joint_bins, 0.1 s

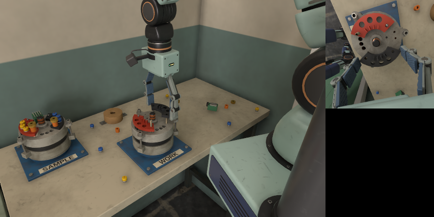R joints -27 24 -2 121 -1 35 -86, 396 171 139, 0 -2 -100, 93 38 -1, 102. Torso joints 377. Base. Camera -203 349 513, 82 -25 -52, -29 -96 0

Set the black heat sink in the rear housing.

128 129 128 128 128 126 128 172 128 128 128 128
